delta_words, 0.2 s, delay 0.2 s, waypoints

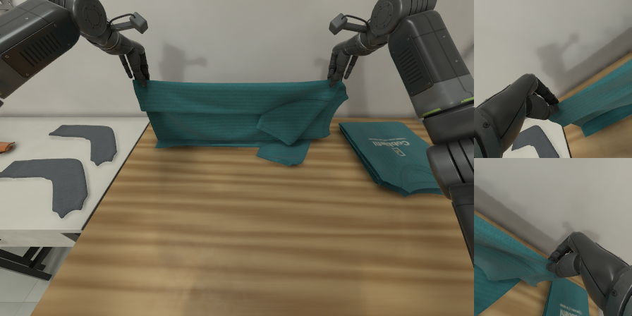R 294 216 560, 0 99 14, 1 -14 99, 0, tips 14 36 125, 17 51 126, 4 51 126, -12 47 122, -28 49 109. L -285 215 562, 0 99 14, -1 14 -99, 0, tips 11 -37 125, 18 -51 126, 5 -51 126, -12 -47 122, -28 -49 109. Base. Head 0 35. Camera 463, 0 71 71, 100 0 0

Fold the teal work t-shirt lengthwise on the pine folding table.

R down 1 tipnear 1 close 1t503527489i503485494m501493497r500500500l500501500 L away 1 tipaway 0t506474490i502515494m500507496r500499500l500500500 B500500500 E500500
